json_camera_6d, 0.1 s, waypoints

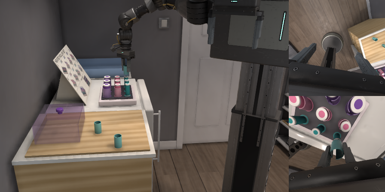R -109 -161 1677, 0 93 36, -72 -25 65, 32. L 240 -149 766, 0 93 37, -85 -19 49, 110. Base. Camera 622, 0 -93 -37
{"right": {"position": [-0.109, -0.161, 1.677], "rotation": [-0.698, 0.260, -0.667, -0.716, -0.255, 0.650], "gripper": 0.032}, "left": {"position": [0.240, -0.149, 0.766], "rotation": [-0.530, 0.311, -0.789, -0.848, -0.194, 0.493], "gripper": 0.110}, "base": [0.000, 0.000, 0.000]}

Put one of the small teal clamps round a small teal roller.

{"right": {"position": [-0.110, -0.134, 1.688], "rotation": [-0.698, 0.262, -0.666, -0.716, -0.261, 0.648], "gripper": 0.000}, "left": {"position": [0.240, -0.149, 0.766], "rotation": [-0.530, 0.310, -0.789, -0.848, -0.195, 0.493], "gripper": 0.110}, "base": [0.000, 0.000, 0.000]}
